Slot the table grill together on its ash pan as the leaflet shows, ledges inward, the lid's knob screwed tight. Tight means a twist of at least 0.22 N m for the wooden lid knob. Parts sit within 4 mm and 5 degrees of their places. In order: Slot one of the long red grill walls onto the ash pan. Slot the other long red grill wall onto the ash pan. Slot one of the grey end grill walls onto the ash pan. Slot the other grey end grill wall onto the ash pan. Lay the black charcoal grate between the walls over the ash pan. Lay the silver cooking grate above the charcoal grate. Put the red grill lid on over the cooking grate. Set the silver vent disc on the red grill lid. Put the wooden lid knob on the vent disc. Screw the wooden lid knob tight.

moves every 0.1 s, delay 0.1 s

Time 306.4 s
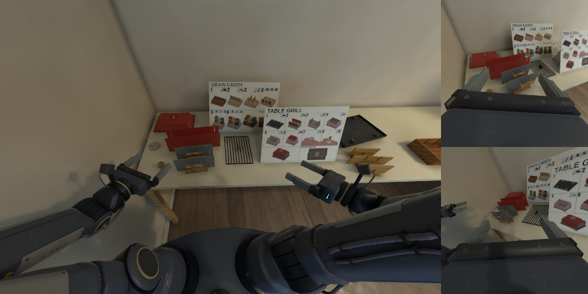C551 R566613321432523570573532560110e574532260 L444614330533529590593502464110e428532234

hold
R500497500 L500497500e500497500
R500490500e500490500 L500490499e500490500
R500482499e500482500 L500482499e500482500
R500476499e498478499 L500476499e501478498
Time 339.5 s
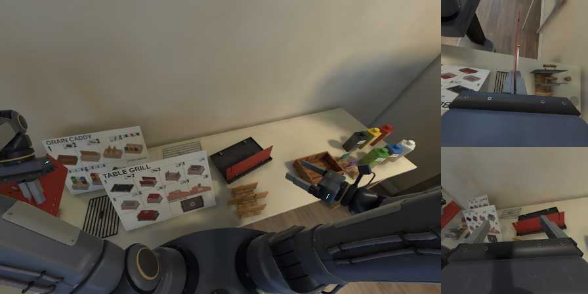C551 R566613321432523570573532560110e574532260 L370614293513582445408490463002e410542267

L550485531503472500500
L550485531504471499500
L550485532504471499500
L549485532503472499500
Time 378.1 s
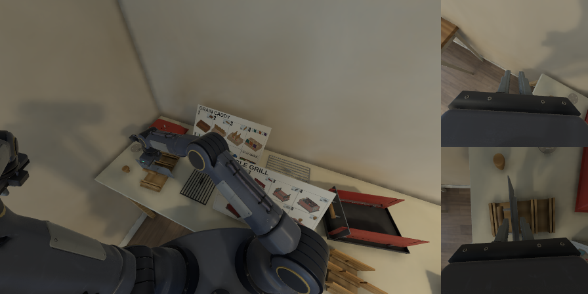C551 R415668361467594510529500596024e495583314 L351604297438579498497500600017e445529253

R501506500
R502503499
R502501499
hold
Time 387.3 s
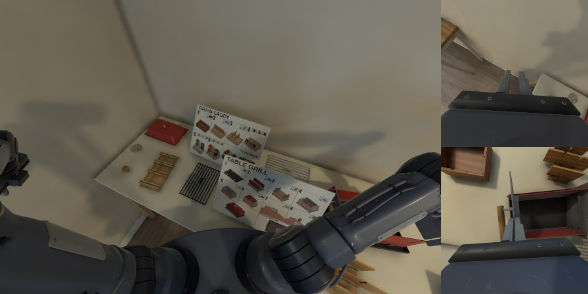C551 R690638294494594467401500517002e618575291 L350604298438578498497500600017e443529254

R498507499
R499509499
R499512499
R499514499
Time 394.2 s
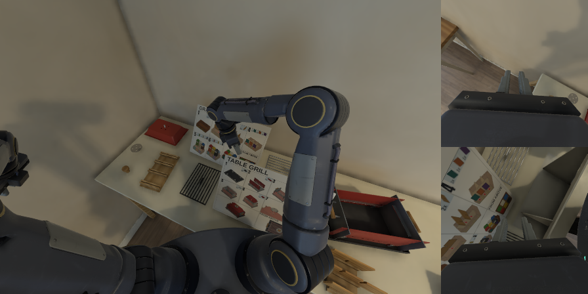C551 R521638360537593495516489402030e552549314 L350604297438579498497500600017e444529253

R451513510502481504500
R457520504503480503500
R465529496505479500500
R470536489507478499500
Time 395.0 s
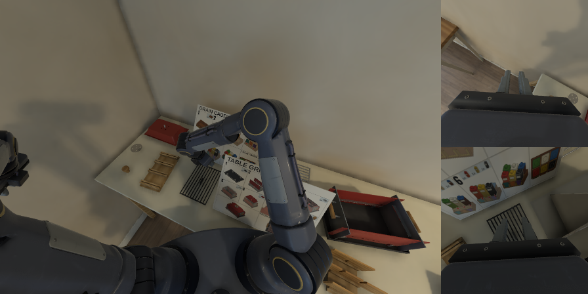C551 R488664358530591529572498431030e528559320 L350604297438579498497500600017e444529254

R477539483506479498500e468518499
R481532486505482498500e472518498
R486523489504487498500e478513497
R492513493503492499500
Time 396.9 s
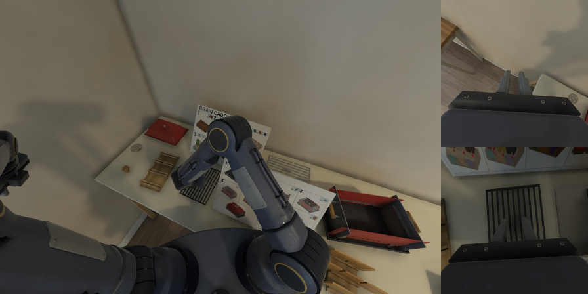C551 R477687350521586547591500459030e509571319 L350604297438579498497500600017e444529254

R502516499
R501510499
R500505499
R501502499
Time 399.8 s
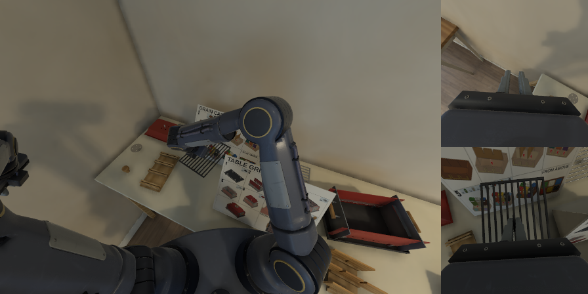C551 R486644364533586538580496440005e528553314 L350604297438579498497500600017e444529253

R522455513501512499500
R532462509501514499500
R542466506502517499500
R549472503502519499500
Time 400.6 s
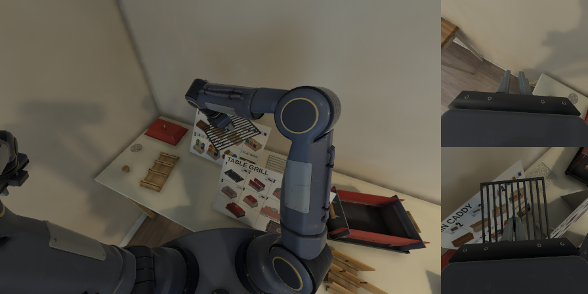C551 R518614371550584521542498409005e544544308 L350604297438579498497500600017e444529253

R553483496502518499500
R551493491502514499500
R551501488501510500500
R552507485501508500500
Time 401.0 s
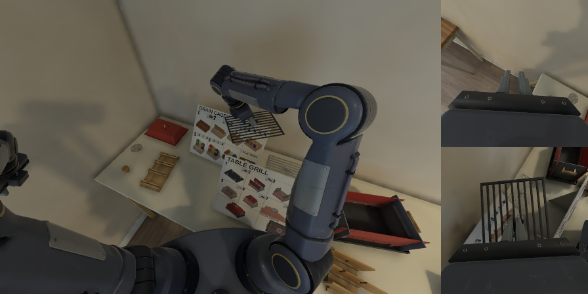C551 R540608370554584510517500401005e554541303 L350604297438579498497500600017e444529253

R552511482501507500500
R550513482500505500500
R551513482500505500500
R551512482501506500500
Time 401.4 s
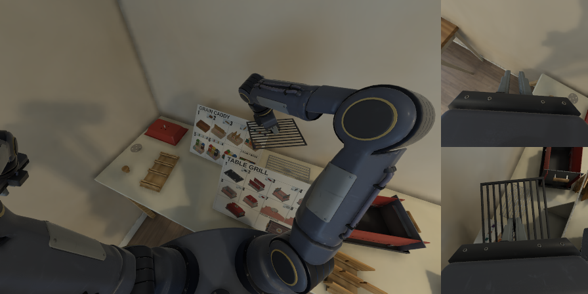C551 R562613363554584505507501400005e565538295 L350604297438579498497500600017e444529253

R551512481501506500500
R550512481500505500500
R551513482500505500500
R551513482501506500500
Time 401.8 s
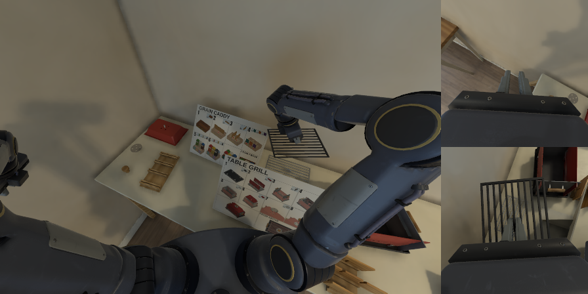C551 R584620356554584501499502400005e572536287 L350604297438579498497500600017e444529254

R550513482501506500500
R550512482501505500500
R551513481501505500500
R549513479500505500500
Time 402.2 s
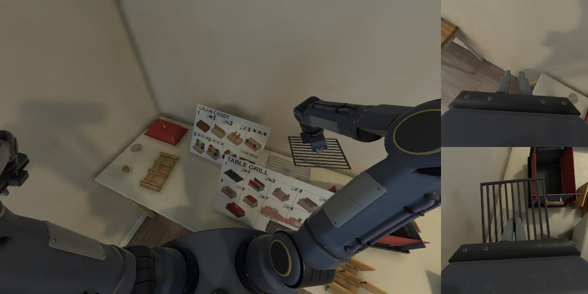C551 R607626349554584497490503401005e577536283 L350604297438579498497500600017e444529254

R546514476500505500500
R542516471
R537518466500502500500
R533520462499501500500
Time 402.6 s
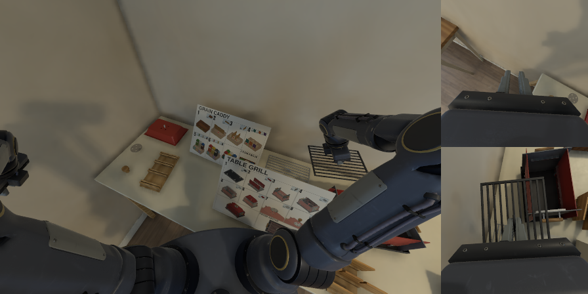C551 R627634339553585494484503401005e580537281 L350604297438579498497500600017e444529253

R530521461
R530521459499500500500
R531522458499500501500
R531522459499500501500
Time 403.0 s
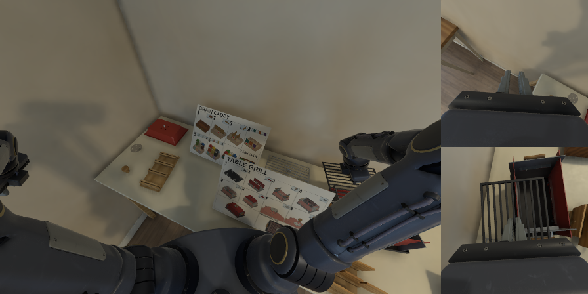C551 R641644322552585493483502401005e583538279 L350604298438579498497500600017e444529254

R530521459
R527518463499501500500
R523516468498501500500
R516510478
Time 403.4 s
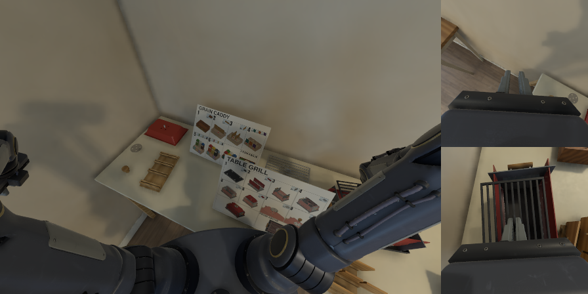C551 R654654306551586492483501401005e587540282 L350604298438578498497500600017e443529254

R509505486
R503501493
hold
hold
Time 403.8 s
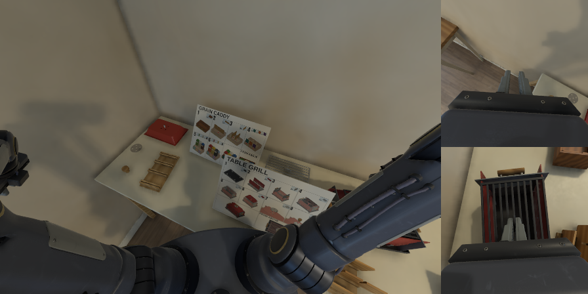C551 R660657299551585491483499401005e590543284 L350604298438578498497500600017e443529254

hold
hold
hold
R498498499
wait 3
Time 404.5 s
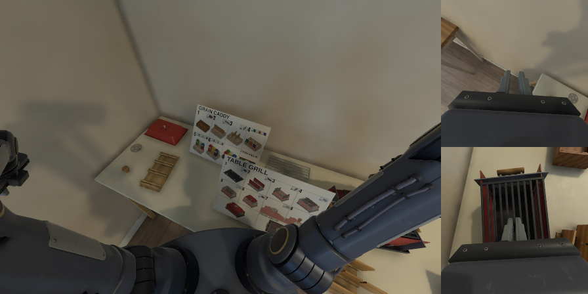C551 R659657299551585491483499401005e590543284 L350604298438578498497500600017e444529254

hold
R499500500
R499501500500499500500
R500502500
R500503499
R499503499
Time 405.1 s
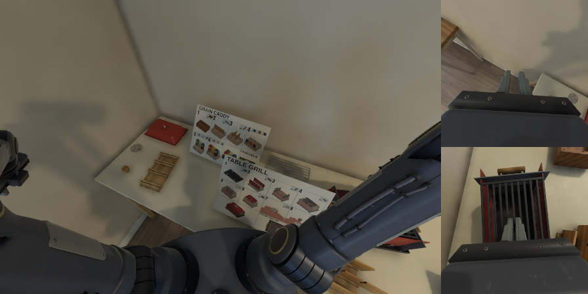C551 R659659299551585491484499401005e591543284 L350604298438578498497500600017e444529254

R499503499
R499503499501500500500
R499503499
R499502499
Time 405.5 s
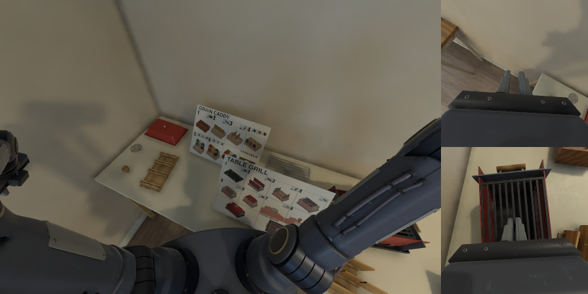C551 R659661299551586491484500401005e591544286 L350604298438578498497500600017e444529254

R499502499
R500501499
R499500499
hold
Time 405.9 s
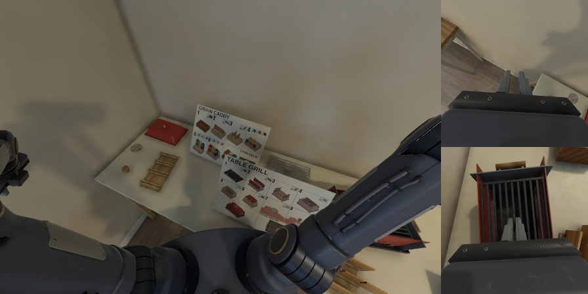C551 R659663299551586492484500401005e592545288 L350604298438578498497500600017e444529254

hold
hold
R500501499
R500505499
R499510499
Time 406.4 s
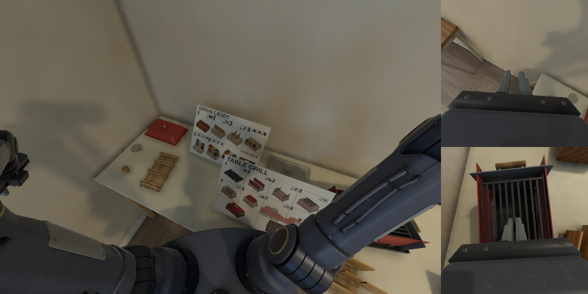C551 R659663299551586492484500401005e592546289 L350604298438578498497500600017e444529254

R499514500
R499517499
R499518499
R499517499e501517525
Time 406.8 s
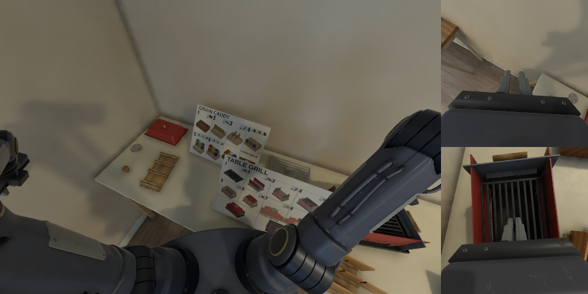C551 R659670299551586492484500401005e593550296 L350604298438578498497500600017e443529254

R499514499e501515519
R499511498e504511510
R499508499e506507502
R499505499e506504498
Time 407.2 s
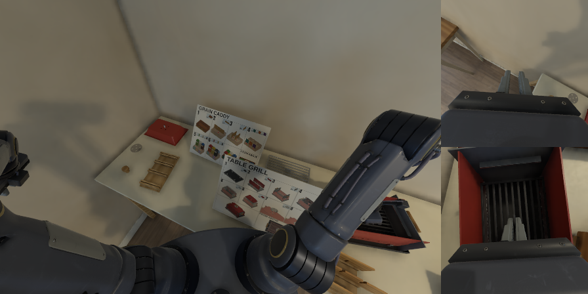C551 R659677299551586492484500401005e594557305 L350604297438578498497500600017e443529254

R499502499e504502497
Re503500497
hold
hold
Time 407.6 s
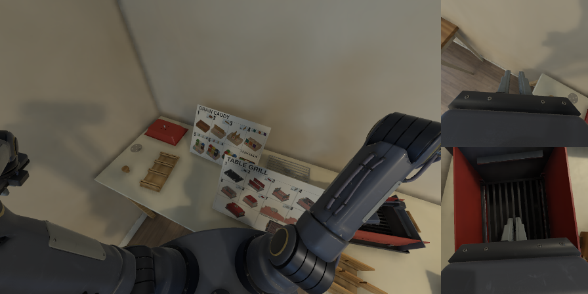C551 R659679299551586492484500401005e596558304 L350604298438578498497500600017e443529254

hold
R500499499500500500519
R500498499
hold
hold
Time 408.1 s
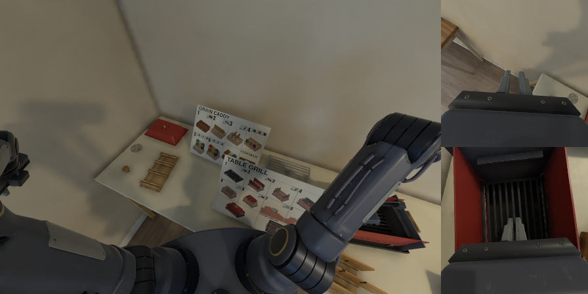C551 R659679299551586492484500401006e596558304 L350604298438578498497500600017e443529254

hold
hold
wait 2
R499494498e493498504 L505499501500502500500
R499487500500500500504e489493501 L512498503500504500500
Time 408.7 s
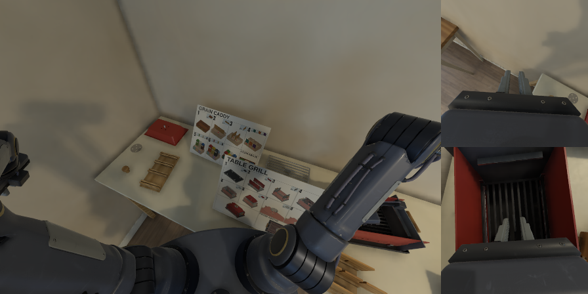C551 R659679299551586491484500401024e596558304 L350604298438578498497500600017e443529254

R501479504500501500500 L521496505500507500500
R501472506500502501500 L528494508500509500500
R502464509500504502500 L537492510500511500500
R502457516500505502500 L545492514500514499500e533502481
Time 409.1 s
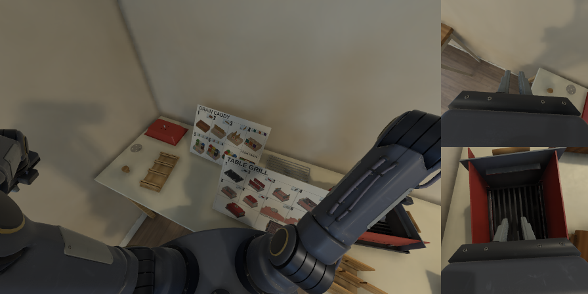C551 R660670301551586491482500402028e595551295 L359602300438578504507501600017e451528251

R501455520501506502500 L551492517500516499500e533504476
R500460520501505502500 L553491517500517500500e528505471
R501468516500504502503 L554491517500517500500e523506469
R501479510500503501500 L553491516500517499500e517507470
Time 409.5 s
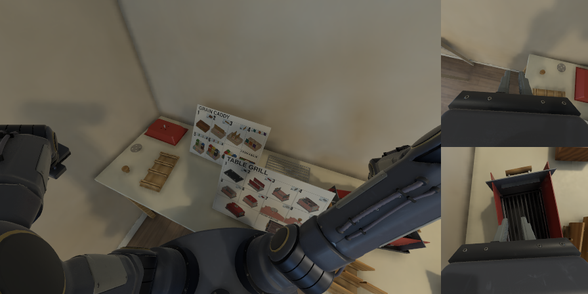C551 R660652309547587488474500403028e591543283 L380599308440578518530501595017e465530241

R500488505 L551492516500516499500e512508473
L545492514500513499500e508507478
R499498500500500500500 L534494510500509499500
L523496507500506499500
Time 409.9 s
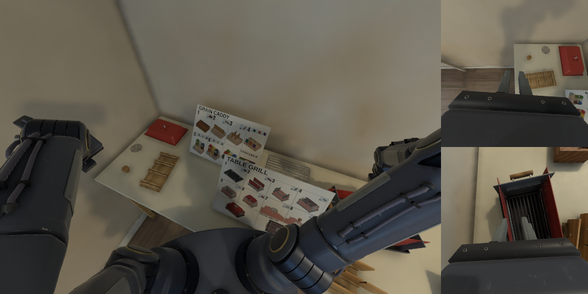C551 R660646312546588486472500404031e590542282 L402595315446578531550500586017e472533230

L511499503
L504500501
hold
L498500499500500500500
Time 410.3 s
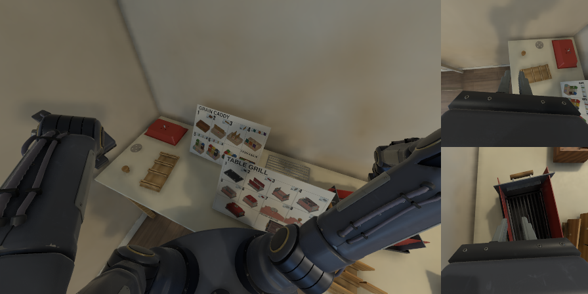C551 R661646312546588486472500404031e590542281 L409594317448579534555500584017e472534227

L498500499
B501502500
B506509500
B512519500
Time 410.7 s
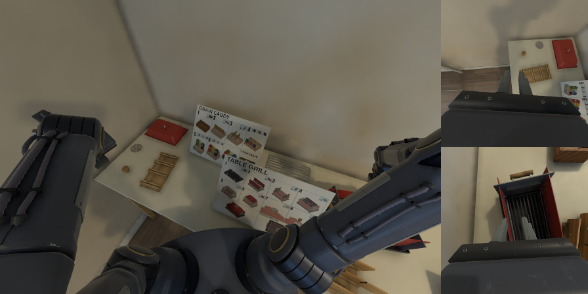C551 R660646312546588486472500404031e590542282 L409594317448579534555500584017e472534227

L496501501 B517530500
B521538500
B527546499
B530551499
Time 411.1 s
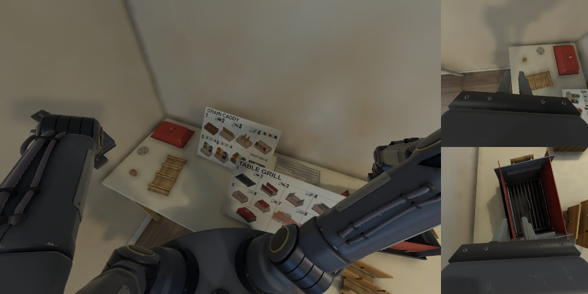C551 R660646312546588486472500404031e592542280 L408594317448579534555500584017e474534227

B532555500
B533556500
R500499499 B532555499
B530552499
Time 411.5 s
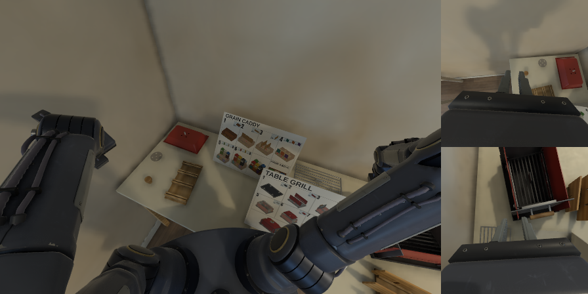C551 R661646312546588486472500404031e594542280 L409594317448579534555500584017e475534226

B529550500
B525543500
B521536500
B516527500
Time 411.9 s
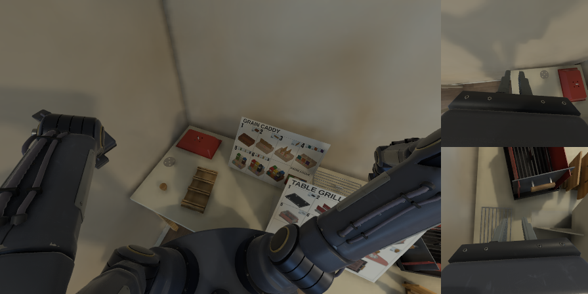C551 R661646312546588486472500404031e593542280 L409594317448579534555500584017e475534226

B510517500
B505506500
B509496500
B519488500
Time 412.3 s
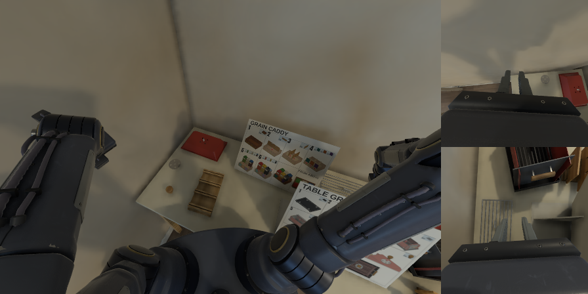C551 R661646312546588486472500404031e591542281 L409594317448579534555500584017e473534227

B527484500
B526485500
B514492500
hold
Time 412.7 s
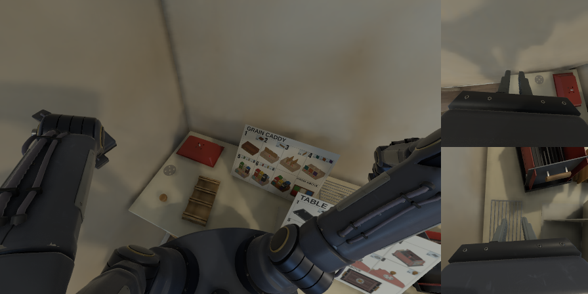C551 R660647312546588486472499404031e589542279 L409594317448579533555501584017e471534225

hold
hold
hold
hold
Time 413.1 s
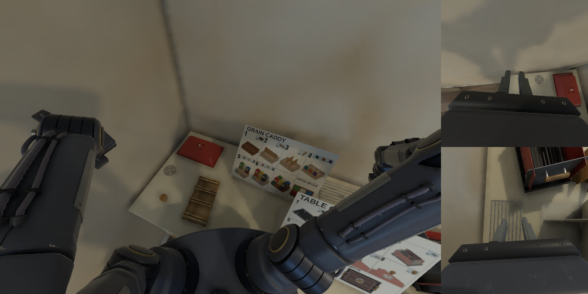C551 R661646312546588486472500404031e590542282 L409594317448579534555500584017e472534228

hold
hold
hold
hold
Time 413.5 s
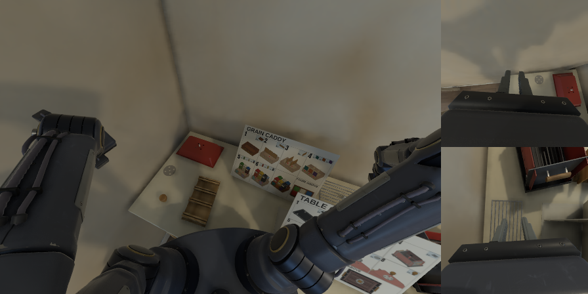C551 R661646312546588486472500404031e590542282 L409594317448579534555500584017e472534227

R499503501
R500509503500501500500
R500519506500502501500
R501527509501503501500
R501534512501504501500
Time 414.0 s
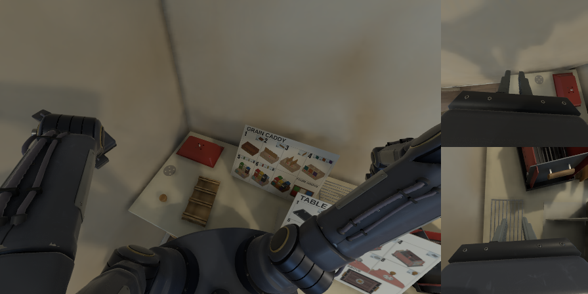C551 R661651314545588485470499405031e592544285 L409594317448579534555500584017e472534227

R501538513500504501500
R501540513501504501500
R501540513501504501500
R501535512501503501500
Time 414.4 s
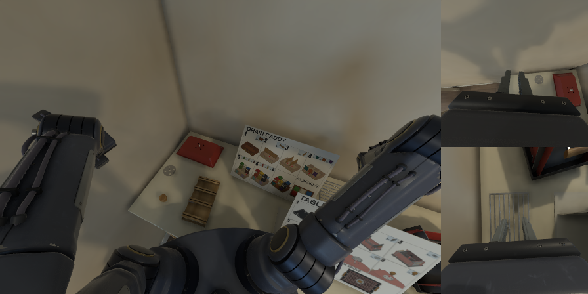C551 R662667319542589483464500407031e598555297 L409594317448579534555500584017e472534227

R501530510501503501500
R500520507
R499512504
R499504502
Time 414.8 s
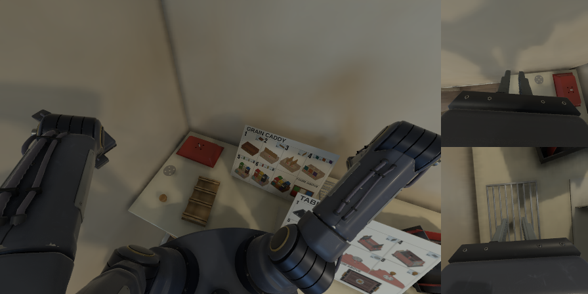C551 R662681324540590482460500408031e602565305 L409594317448579534555500584017e472534227

hold
hold
hold
R499502499
R499507500
